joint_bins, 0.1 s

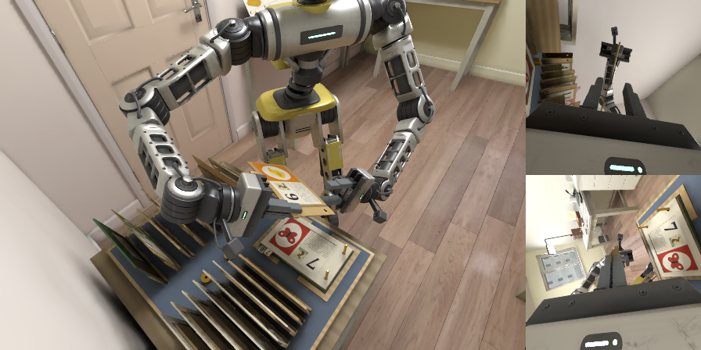R joints 70 59 -72 76 -38 72 -1, 507 -225 219, 6 89 -45, 11 -46 -88, 2. L joints 36 14 -72 70 13 49 -61, 437 -117 151, 20 -86 47, -11 45 88, 36. Torso joints 387. Base. Camera 804 -340 642, -69 14 -71, 28 96 -7

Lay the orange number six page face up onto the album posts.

128 128 128 128 128 128 128 1 129 126 128 128 128 126 128 84 128 128 128 128
